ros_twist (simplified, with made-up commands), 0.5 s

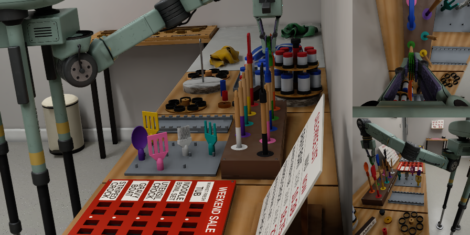R 828 -3 284, 0 0 -100, -99 10 0, 11. Base. Camera 757 -1766 655, -12 94 -31, 99 10 -8

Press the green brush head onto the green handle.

twist: {linear: {x: 0.000, y: -0.001, z: -0.024}, angular: {x: -0.02, y: 0.00, z: 0.00}}
gripper: {position: 0.000}
cmd_vel: {linear: {x: 0.000, y: 0.000}, angular: {z: 0.000}}
